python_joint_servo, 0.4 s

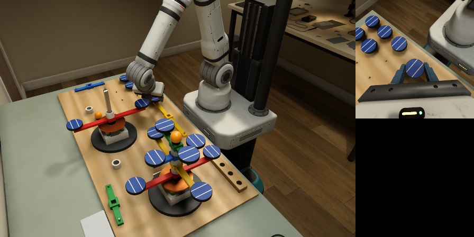R joints -8 11 131 -22 69 -23, 333 -40 889, -41 -42 -81, -71 70 0, 48. Torso joints 383. Camera 708 792 1508, -39 -67 -63, -87 50 0
arm.servo_j([-0.146, 0.191, 2.294, -0.389, 1.209, -0.404])
arm.gripper.move(0.048)
torso.move(0.383)

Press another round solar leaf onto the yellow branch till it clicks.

arm.servo_j([-0.146, 0.191, 2.294, -0.389, 1.208, -0.404])
arm.gripper.move(0.061)
